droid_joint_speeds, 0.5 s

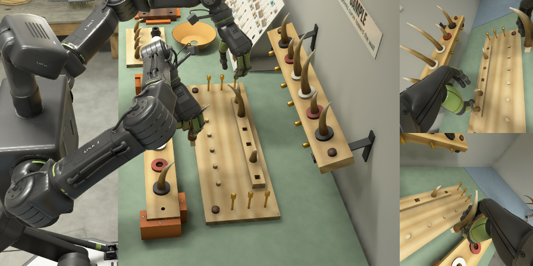R joints 123 -3 -98 89 99 -109 147, 419 41 146, 9 6 -99, 51 -86 -1, 10, tips 16 34 124, 25 61 125, 6 58 125, -10 43 56, -22 42 51. L joints 120 46 -104 74 122 -71 -25, 559 236 187, -2 1 -100, -62 78 2, 38, tips 15 -21 124, 24 -73 125, 6 -73 125, -10 -40 66, -22 -39 59. Torso joints 299. Base. Camera 305 -970 1089, 10 72 -69, 99 -12 2

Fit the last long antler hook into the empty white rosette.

[0.18, -0.29, 0.09, 0.14, 0.37, 0.03, 0.44, 1.00, -0.002, -0.005, 0.001, 0.001, 0.004, 0.003, 0.000, 0.004, 0.002, 0.000, 0.000, 0.000, 0.000, 0.000, 0.000, -0.38, -0.34, 0.14, -0.68, 0.28, -0.30, -1.05, 0.60, 0.000, 0.000, 0.000, 0.000, 0.000, 0.000, 0.000, 0.000, 0.000, 0.000, 0.000, 0.000, 0.000, 0.000, 0.000, 0.001, 0.000, 0.000, 0.000]
